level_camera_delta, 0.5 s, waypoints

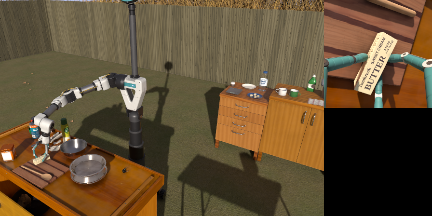R -893 1144 1534, -30 95 -8, -70 -17 69, 40, tips 0 -29 199, 21 14 199, -21 14 199. Base. Camera 2081, 0 42 91, 100 -1 0

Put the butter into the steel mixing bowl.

R500452500500500500485t500505499i497497499m503497499 B500501500
